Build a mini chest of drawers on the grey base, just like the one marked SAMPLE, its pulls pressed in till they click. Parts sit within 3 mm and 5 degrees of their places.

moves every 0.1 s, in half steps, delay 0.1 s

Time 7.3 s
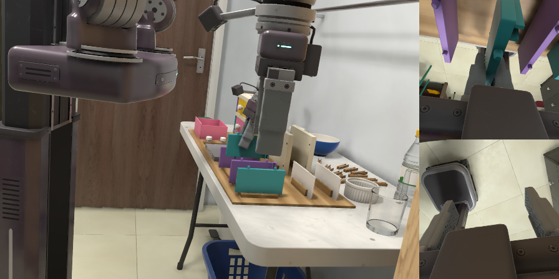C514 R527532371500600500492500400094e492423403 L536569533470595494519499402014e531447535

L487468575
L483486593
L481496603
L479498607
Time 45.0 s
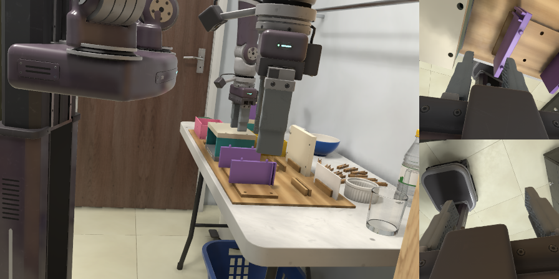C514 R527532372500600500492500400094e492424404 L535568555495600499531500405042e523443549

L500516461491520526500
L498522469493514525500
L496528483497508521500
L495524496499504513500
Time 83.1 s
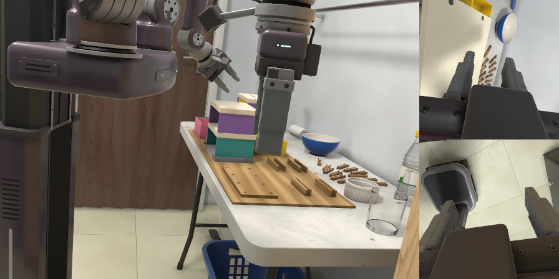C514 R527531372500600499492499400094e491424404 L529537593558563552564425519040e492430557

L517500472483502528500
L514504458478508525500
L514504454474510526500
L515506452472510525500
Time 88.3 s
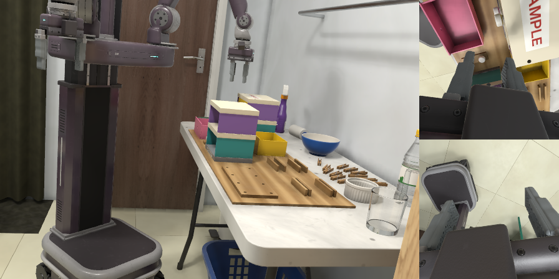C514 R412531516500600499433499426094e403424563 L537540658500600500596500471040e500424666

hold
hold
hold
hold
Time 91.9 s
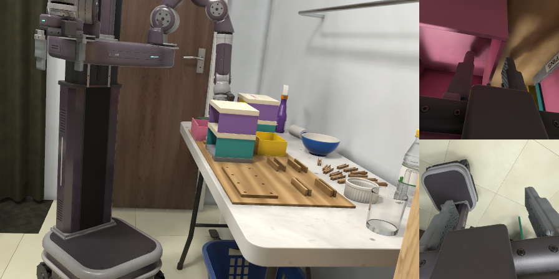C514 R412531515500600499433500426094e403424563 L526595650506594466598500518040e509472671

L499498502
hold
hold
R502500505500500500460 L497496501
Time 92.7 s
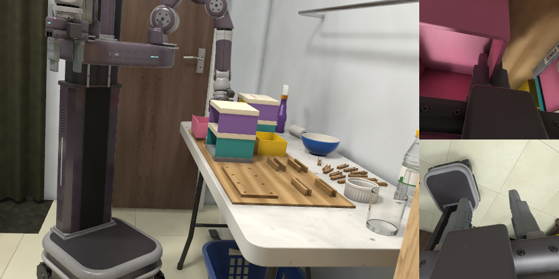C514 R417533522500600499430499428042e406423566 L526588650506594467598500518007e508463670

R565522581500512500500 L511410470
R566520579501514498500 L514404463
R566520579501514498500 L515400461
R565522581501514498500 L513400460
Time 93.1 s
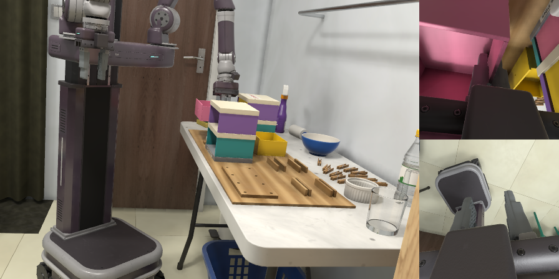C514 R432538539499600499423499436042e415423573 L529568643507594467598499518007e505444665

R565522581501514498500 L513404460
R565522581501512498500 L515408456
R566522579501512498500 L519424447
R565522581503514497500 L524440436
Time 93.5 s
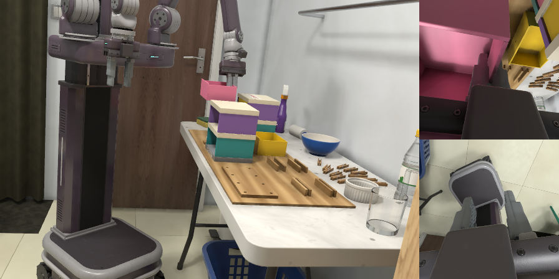C514 R446544556499600498417498444042e425425579 L532547634507594467598499518007e502428660

R568522580503514497500 L532460422
R568522578501514498500 L537478411
R566522579501514498500 L537492405
R566524579502512496500 L536496402
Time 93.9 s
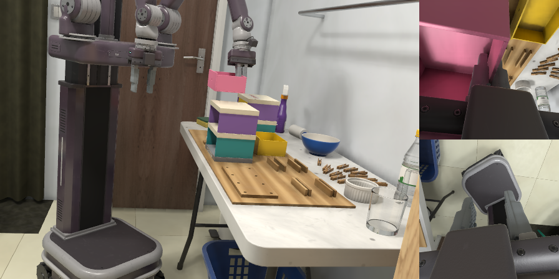C514 R461549574499600499412498453042e436429588 L540541616506594468598500518007e504428650

R566522579502512496500 L538496403
R567522582503514499500 L537494405
R568524580503514499500 L530496421
R566522579501514498500 L520496443
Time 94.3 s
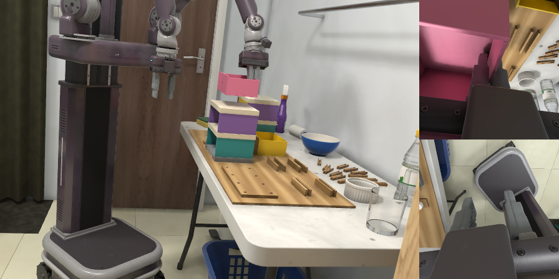C514 R476554591499600499408498462042e447436598 L548541596506595468598500518007e507435640

R567522582502514496500 L511496470
R567522582503514497500
R568522580503512499500
R568524578501512498500
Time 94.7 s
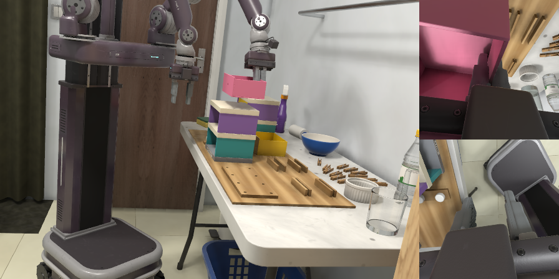C514 R491559609499600499404499472042e456444609 L551541590506594467598500518007e508436638

R566530573501512498500 L498498499
R562536562501512498500
R554552546502508496500
R545564531502504496500
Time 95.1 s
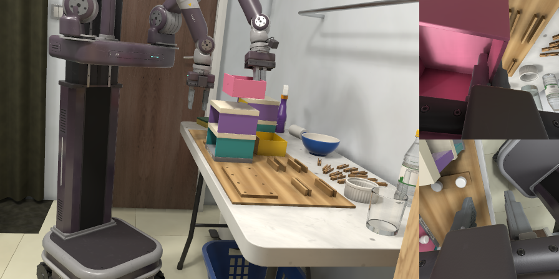C514 R505567624499600499402499480042e464457617 L551541590506594467598500518007e508436638

R533562514
R523550503
R510528498
R501508498501502498500
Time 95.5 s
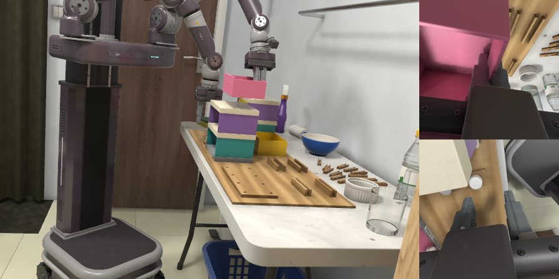C514 R511580627499600499402499482042e468469618 L551541590506594467598500518007e508436638

hold
R498498499
hold
hold
L496498498
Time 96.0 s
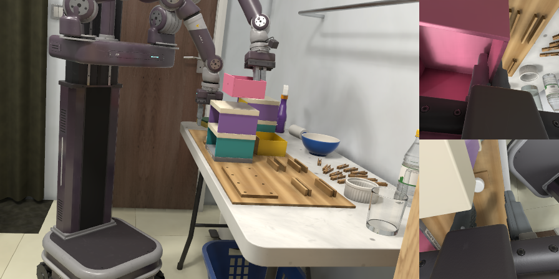C514 R512580627500600500402500482042e468469618 L551541590506594467598500518007e508436638

R498496499 L495496498
hold
hold
hold
R508516497501498498500
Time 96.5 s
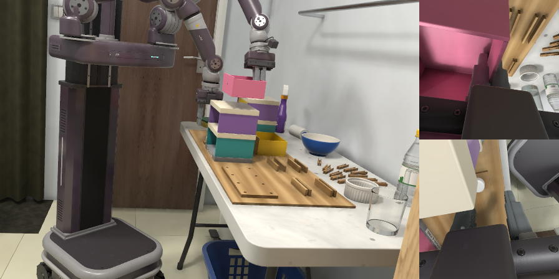C514 R512580627500600500402500482042e468469618 L551541590506594467598500518007e508436638

R519536495
R519544497501498498500
R512544499501498498500
R505542498
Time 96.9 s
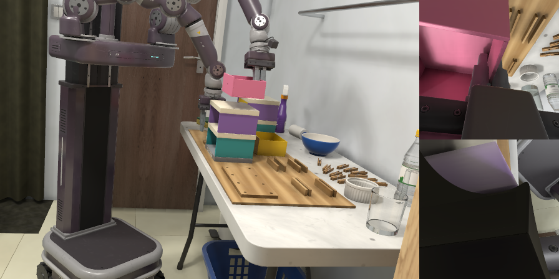C514 R516588626500600500402500481042e470479618 L551541590506594467598500518007e508436638

R500536500501500498500
R497520501
hold
hold
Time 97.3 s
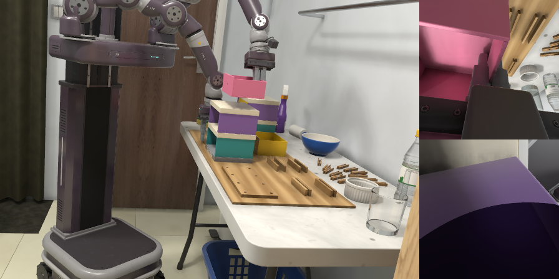C514 R516594626501600501402501481042e471484618 L551541590506594467598500518007e508436638

R496498498501500498460
R496498498500500500460
R498498499500500500463
hold
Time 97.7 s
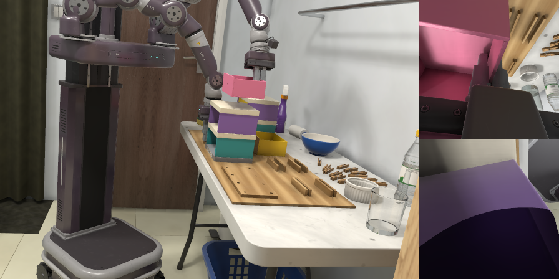C514 R516594626501600501402501481021e471484617 L551541590506594467598500518007e508436638

R497496501
R497484501
R497466503
R493448506
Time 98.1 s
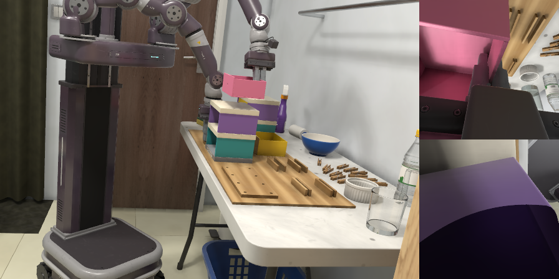C514 R516592626502600501402502481021e470480618 L551541590506594467598500518007e508436638

R489436506500500496500
R489438500501500483500
R489448491503500473500
R489452486506500467500
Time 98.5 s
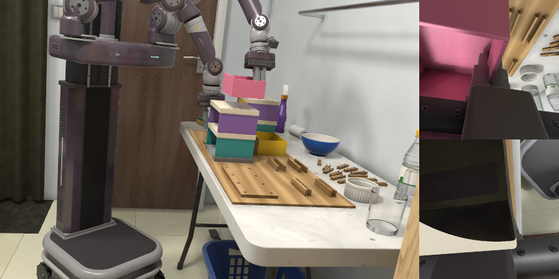C514 R515579627511599502402511481021e466465617 L551541590506594467598500518007e508436638

R489452484506500466500
R489452484504502465500
R489452486504502465500
R487452485504502465500
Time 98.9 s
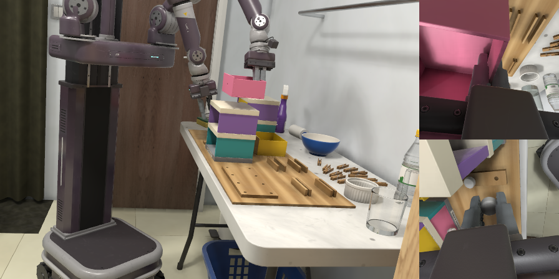C514 R513569623536593506409537482021e458453614 L551541590506594467598500518007e508436638

R488450484503502464500
R490450483503502464500
R489452484503502464500
R489452484503502464500
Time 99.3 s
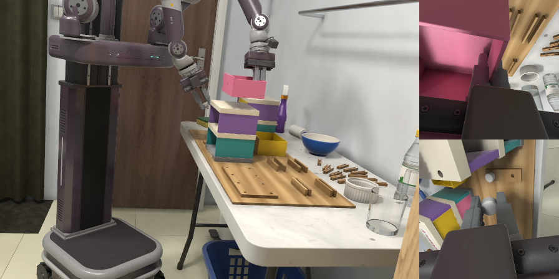C514 R510558620560579508422561485021e451447612 L551541590506594467598500518007e508436638

R490450483504504465500
R491450481505504463500
R495454476505502463500
R504464465504500465500
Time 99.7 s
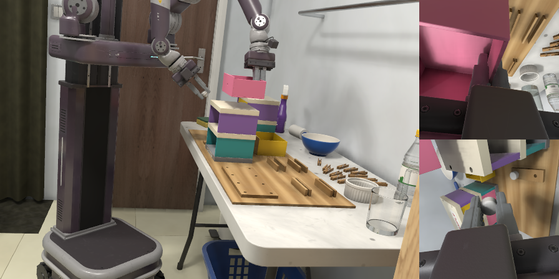C514 R508548616579560509441580489021e447446608 L551541590506594467598500518007e508436638

R514474454506498466500
R521478446507498464500
R521478442507496464500
R519478441509496465500
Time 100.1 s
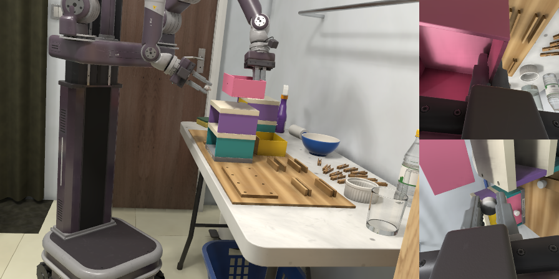C514 R512542605592537513464593492021e449454596 L551541590506594467598500518007e508436638

R519478441509496465500
R518478440507496464500 L497498501
R516480444508498466500
R512482453508498471500
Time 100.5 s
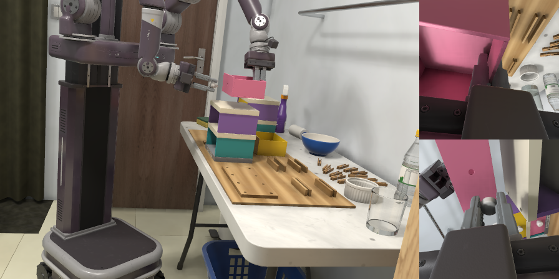C514 R516537592598510518490599498021e450465583 L551541590506594467598500518007e508436638

R507486468504498480500
R503492484500500489500
R500496496500500496500
hold
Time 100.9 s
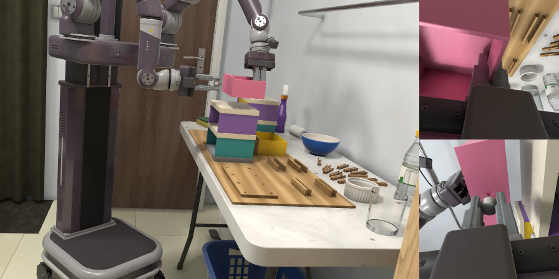C514 R518535585598497519503600501021e450469579 L551541589506594467598500518007e508436638

hold
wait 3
R497498503
hold
hold
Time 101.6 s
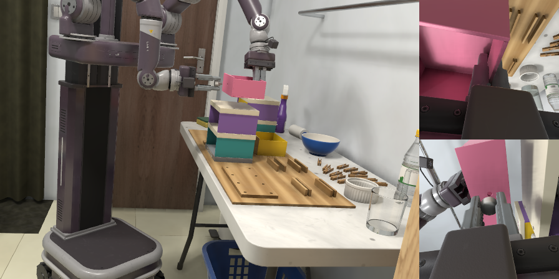C514 R518535586598497519503600501021e450469579 L551541590506594467598500518007e508436638

hold
R508500506
R518502510499498502500
R518500510
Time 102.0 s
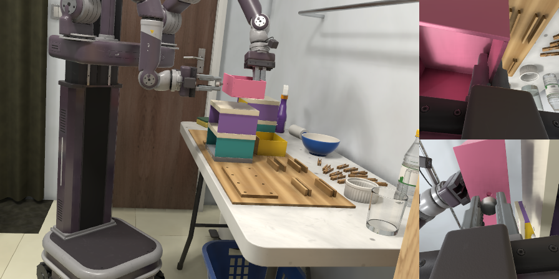C514 R520536587598498520502600501021e451470580 L551541590506594467598500518007e508436638

R514498504
R510498502
R505498502
R502496501
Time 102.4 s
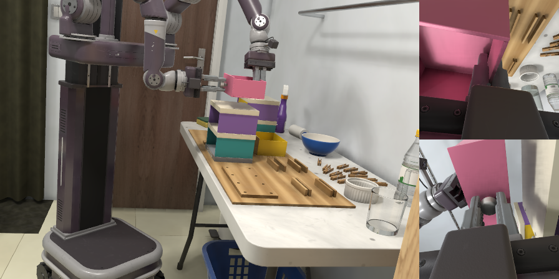C514 R523536587598498520502600500021e452470581 L551541590507594467598499518007e508436638

R502494501
R501492503
R501492503
R502494501
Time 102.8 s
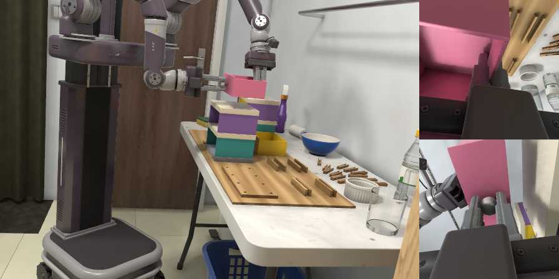C514 R524535588598498520502600500021e452469581 L551541590506594467598500518007e508436638

R500500500
R504502502
R507500503
R507498503
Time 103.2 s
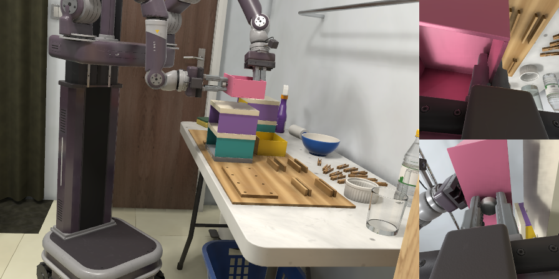C514 R525535588598498520502600501021e453470582 L551541590507594467598499518007e508436638

R512498503
R514496504 L494498499499500502500
R514496504
R512496503
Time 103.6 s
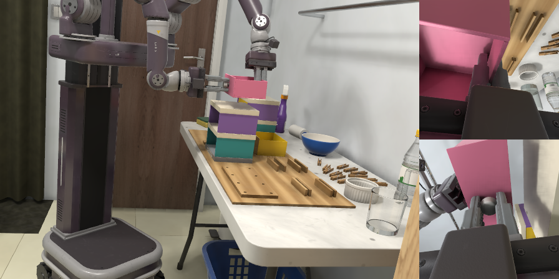C514 R526535588598498519502600501021e454470582 L552540590507594467598499518007e508436638

hold
R502496501 L485500500
R496494500
R492496499
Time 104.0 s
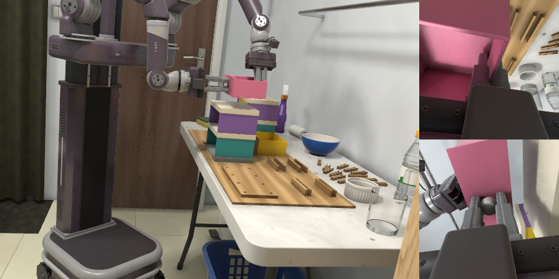C514 R525535588598498520502600501021e453470582 L551541590507594467598499518007e508436638

R490496498
hold
R496498500
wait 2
L499498502500500500523
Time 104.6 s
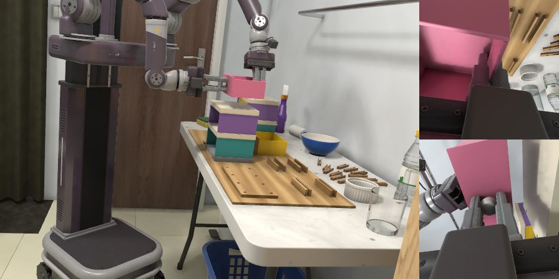C514 R525535588598499520501600500021e453469582 L551541590507594467598499518007e508436638

hold
hold
hold
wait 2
L497492501
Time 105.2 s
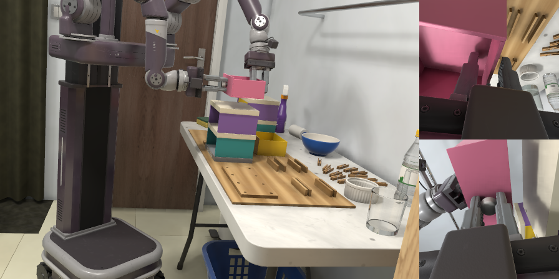C514 R524535588598498520501600500021e453470581 L551541590506594467598500518030e508436638

L495470507
L494444515500500500510
L496426524502500501500
R492496503 L506422536504500502500
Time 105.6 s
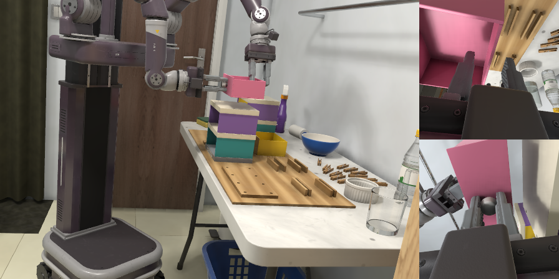C514 R524535588598498520502600500021e453470581 L550530593506594467598500518040e504430642

R469496506 L529452554510500502500
R443498510 L552490571516500503500
R420496513 L566514579520500504500
R401496516 L568526580520500504500
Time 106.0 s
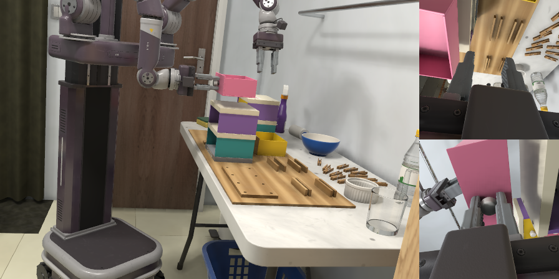C514 R513535589598499520501600500021e449468580 L560526606504597476598500518040e508430648

R392498518501500498500 L563540571519498502500
R393500519 L552556556517498501500
R406514520 L538578534513500501500
R421532522 L523598517509500500500
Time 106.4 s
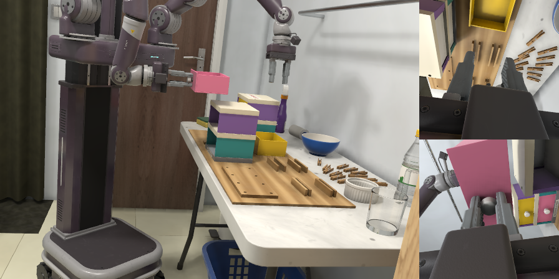C514 R491537593598499519501600500021e442471576 L572538619501599488598501518040e519441648

R446542518 L516606507507500499500
R465542515 L517610505
R481526509 L515612506504500500500
R494506504 L515604506504500500500
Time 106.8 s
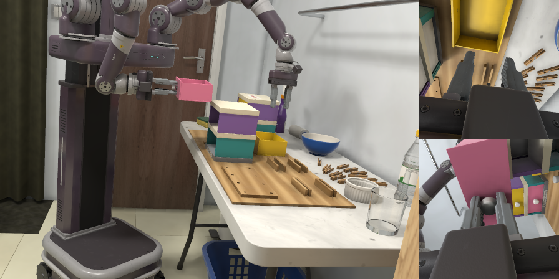C514 R483545596598498519502600501021e440481574 L576562620501600492598501518040e527459645

L511588505503500497500
L507562503
Re495498502 L501532503501500498500
L499510502
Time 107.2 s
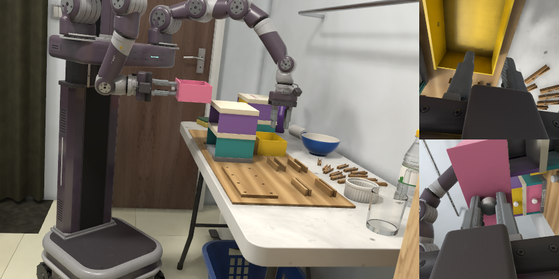C514 R483545596598499520501600500021e440481575 L578576621501600494598500518040e531471644

hold
hold
R500520491501498498500
R500544480501496498500
